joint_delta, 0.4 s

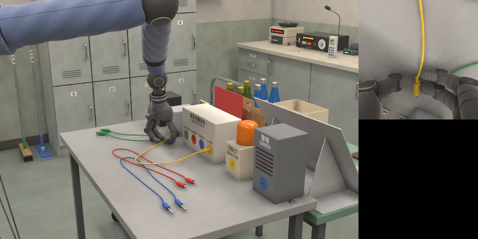R joints 102 24 -122 102 -57 0 49, 771 -67 4, 9 6 -99, -45 89 1, 7, tips 0 -16 159, 15 13 160, -15 13 161. Torso joints 673. Camera 86 -1568 620, 43 85 -30, 89 -46 -2

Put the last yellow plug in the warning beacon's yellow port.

R500500499500501499500498t500498500i500493500m500501499
